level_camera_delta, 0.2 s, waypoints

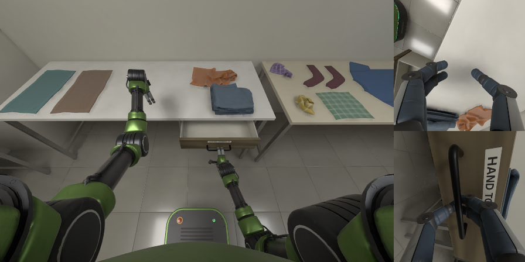R 156 864 447, -2 25 97, 0 -97 25, 0, tips 0 -5 143, 12 0 143, -12 0 143. L -302 622 689, 9 99 11, -44 -6 90, 44, tips 0 31 146, 12 -30 147, -12 -30 147. Base. Head 0 55. Camera 1552, 0 82 57, 100 0 0

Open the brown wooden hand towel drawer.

R501498487499500500500t500524485i500487492m500488493 L500499499500500500500t500500500i500500500m500501500 E499500
